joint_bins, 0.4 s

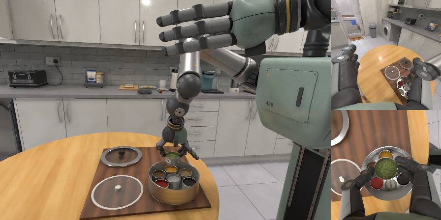R joints 118 6 -128 104 -72 23 6, 476 -131 888, -5 -34 -94, -99 15 0, 52, tips 0 -35 145, 23 30 146, 0 34 147, -23 95 135. L joints 71 59 -18 133 -71 -9 -151, 538 159 1287, 77 -60 -23, -61 -79 0, 126, tips 0 76 145, 23 -74 147, 0 -74 147, -23 -74 147. Torso joints 670. Base. Camera 650 519 1249, -20 -94 -26, -98 20 3

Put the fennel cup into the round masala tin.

119 85 137 94 128 137 122 75 128 128 128 128 128 128 128 128 128 128 128 128 128 128 128 128 128 128 128 255 128 128 128 128 128 128 128 128 128 128 128 128 129 128 128 128
